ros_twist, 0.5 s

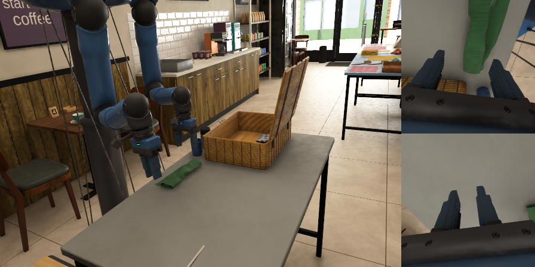R 316 -396 1011, 13 -5 -99, -85 50 -14, 29. L 299 -6 947, 0 1 -100, -94 34 0, 73. Base. Camera 714 -1187 1451, -26 90 -34, 96 25 -7

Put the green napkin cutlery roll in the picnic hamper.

right_twist: {linear: {x: 0.000, y: 0.000, z: 0.000}, angular: {x: 0.00, y: 0.00, z: 0.00}}
right_gripper: {position: 0.029}
left_twist: {linear: {x: -0.059, y: -0.051, z: -0.106}, angular: {x: 0.00, y: 0.00, z: 0.16}}
left_gripper: {position: 0.073}
cmd_vel: {linear: {x: 0.000, y: 0.000}, angular: {z: 0.000}}
